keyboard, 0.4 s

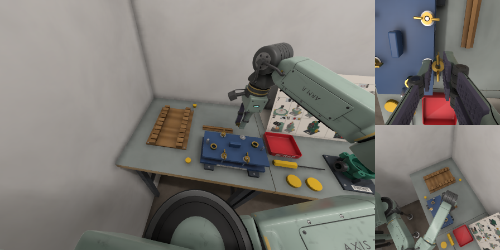R 223 372 352, 0 100 0, 13 0 99, 16. Base. Camera 519, 0 74 67, 100 0 0

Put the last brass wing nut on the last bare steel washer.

> d16 r1 s12 e5 x7
